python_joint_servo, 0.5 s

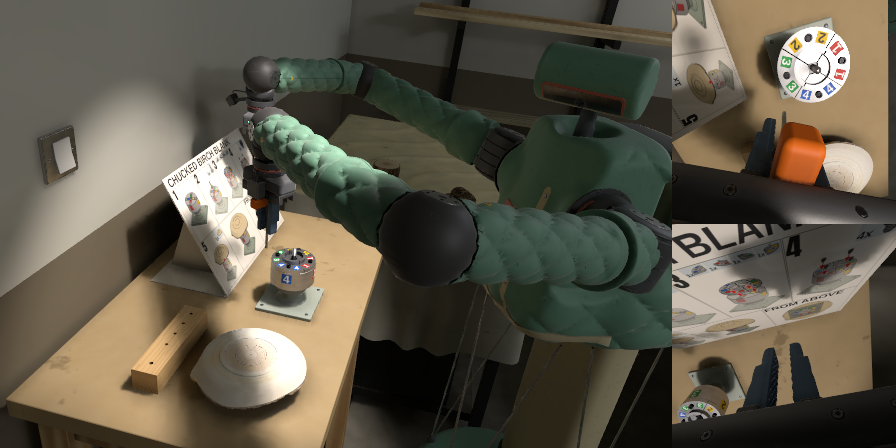R joints 107 62 -93 111 -79 98 -105, 706 -359 241, 0 0 -100, -43 -90 0, 14. L joints 106 25 -97 104 104 -86 -65, 711 -48 204, 0 0 -100, -61 79 0, 19. Torso joints 631. Camera 823 977 739, -22 -87 -45, -98 20 10
right.servo_j([1.865, 1.083, -1.632, 1.931, -1.379, 1.709, -1.841])
right.gripper.move(0.014)
left.servo_j([1.857, 0.433, -1.691, 1.811, 1.815, -1.508, -1.131])
left.gripper.move(0.019)
torso.move(0.631)

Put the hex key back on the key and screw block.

right.servo_j([1.865, 1.085, -1.631, 1.931, -1.378, 1.709, -1.843])
left.servo_j([1.884, 0.520, -1.778, 1.670, 1.829, -1.491, -0.585])
left.gripper.move(0.000)
